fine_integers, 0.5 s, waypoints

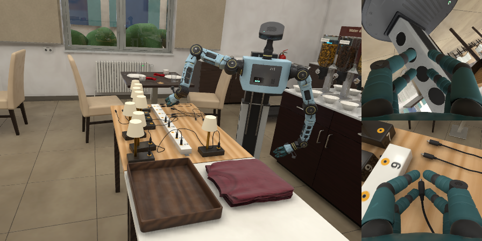R 61 -675 863, -53 -55 -65, -73 69 0, 3, tips 19 -10 131, 19 10 131, -19 12 132, -19 -12 132. L -26 223 508, -10 -77 -63, 66 -53 53, 17, tips 19 17 131, 19 -17 131, -19 -16 131, -19 17 131. Base. Camera 1959 -325 1465, -93 -12 -36, -15 99 7
6070,-67519,86325,9138,-21220,4207,340,1864,-1004,13080,1857,957,13081,-1857,1207,13214,-1857,-1216,13184,-2640,22305,50778,21737,7719,-4942,1722,1856,1682,13122,1857,-1661,13112,-1857,-1645,13104,-1857,1672,13108,0,0,0

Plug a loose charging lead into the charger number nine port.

6230,-70125,87015,6573,-25267,1812,346,1864,-968,13064,1857,913,13064,-1857,54,12703,-1857,-62,12674,-2649,22338,50758,21738,7726,-4954,1763,1856,1638,13068,1857,-1719,13058,-1857,-1676,13113,-1857,1653,13109,9,1,-2
